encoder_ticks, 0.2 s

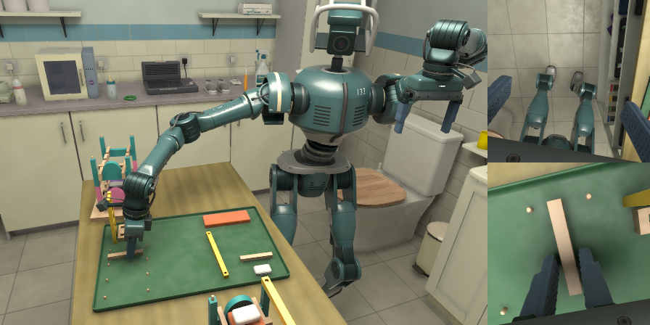R joints 45 71 -48 58 -111 76 -115, 424 -668 25, 4 -20 -98, -99 -17 0, 22. L joints 135 12 -112 67 -46 98 -130, 477 62 406, 0 0 -100, 0 -100 0, 110. Torso joints 412. Base. Camera 1202 -458 691, -88 11 -45, 11 99 4
2557,2860,1501,2709,787,2915,736,22,3578,2187,772,2812,1520,3167,563,110,412,0,0,2048

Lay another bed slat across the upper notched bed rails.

2554,2858,1499,2708,785,2910,739,20,3578,2187,772,2812,1520,3167,563,110,412,0,0,2048
